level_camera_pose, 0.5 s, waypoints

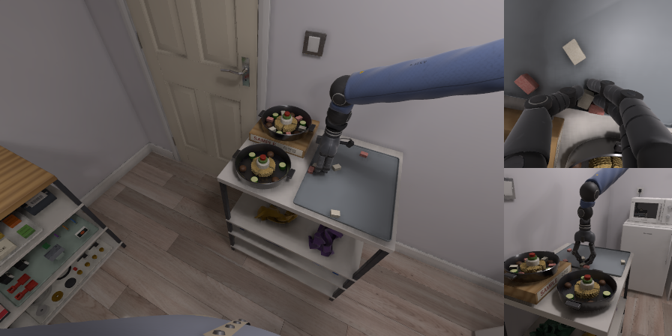R 294 709 643, 0 100 0, -29 0 -96, 10, tips 0 -19 177, 15 8 177, -15 20 178. Camera 738, 0 75 67, 100 0 0
R573677411500600500471500404010t500500500i500500500m500500500

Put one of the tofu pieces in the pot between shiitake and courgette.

R577677408500600500471500404000t500504499i500500499m500495499
